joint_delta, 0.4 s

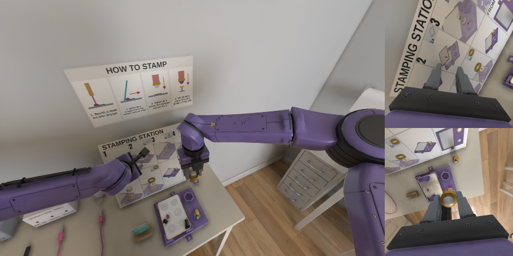R joints 121 17 67 99 93 88 27, 449 -5 1006, 0 0 -100, 32 -95 0, 38. L joints 106 68 67 135 15 82 -1, 519 230 981, 75 7 -66, -54 -50 -67, 36. Torso joints 737. Base. Camera 136 0 1466, 78 -1 -62, -1 -100 0

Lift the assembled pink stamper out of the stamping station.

R588554527521534597471493 L522425439506259480401520 B500500500
